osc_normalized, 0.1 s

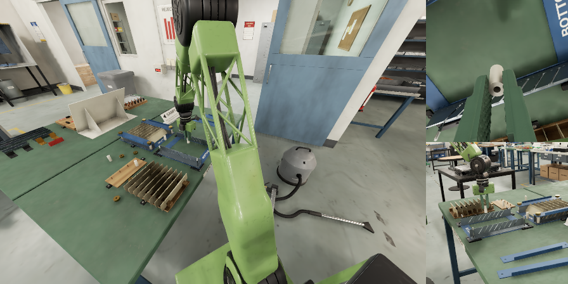R 739 -23 98, 0 1 -100, -87 -49 -1, 14. Base. Camera 18 156 628, 72 -35 -60, -44 -90 0

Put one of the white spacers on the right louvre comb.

[-0.001, -0.154, 0.002, -0.001, 0.002, 0.037, 1.00, 0.000, 0.000, 0.000]
